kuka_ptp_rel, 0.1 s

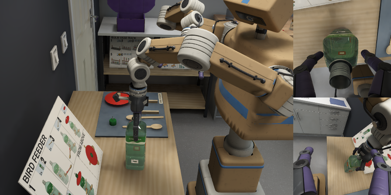R joints 97 19 -54 133 -69 -13 -149, 298 66 381, 25 84 -48, 97 -19 18, 126, tips 0 -74 146, 0 74 147. L joints 120 1 -127 79 -59 35 -108, 444 121 168, -1 0 -100, -10 -99 0, 86, tips 0 52 146, 0 -51 147. Torso joints 549. Base. Camera 460 1011 812, -4 -87 -50, -100 3 3

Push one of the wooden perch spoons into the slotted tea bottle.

L: PTP_REL {A1 -0.18, A2 0.00, A3 -0.01, A4 0.06, A5 0.08, A6 -0.21, A7 0.08}
L: GRIP(86.3)
